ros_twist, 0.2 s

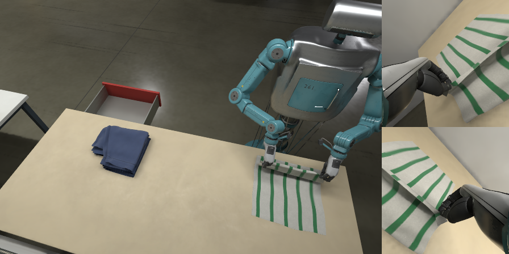R 419 -156 908, -7 0 -100, 100 0 -7, 0, tips 14 46 121, 22 52 125, 4 54 125. L 418 134 909, -7 0 -100, -100 0 7, 0, tips 14 -44 123, 20 -55 125, 4 -51 123. Base. Camera 1052 -418 1951, -59 -15 -80, -25 97 1

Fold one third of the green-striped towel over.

right_twist: {linear: {x: 0.063, y: -0.004, z: -0.068}, angular: {x: 0.01, y: 0.18, z: 0.00}}
right_gripper: {position: 0.000}
right_thumb: {thumb_x: 0.000, thumb_y: 0.000, thumb_z: 0.000}
right_index: {index_x: 0.000, index_y: 0.000, index_z: 0.000}
right_middle: {middle_x: 0.000, middle_y: 0.000, middle_z: 0.000}
left_twist: {linear: {x: 0.061, y: -0.006, z: -0.065}, angular: {x: -0.03, y: 0.17, z: 0.00}}
left_gripper: {position: 0.000}
left_thumb: {thumb_x: 0.000, thumb_y: 0.000, thumb_z: 0.000}
left_index: {index_x: 0.000, index_y: 0.000, index_z: 0.000}
left_middle: {middle_x: 0.000, middle_y: 0.000, middle_z: 0.000}
cmd_vel: {linear: {x: 0.000, y: 0.000}, angular: {z: 0.00}}
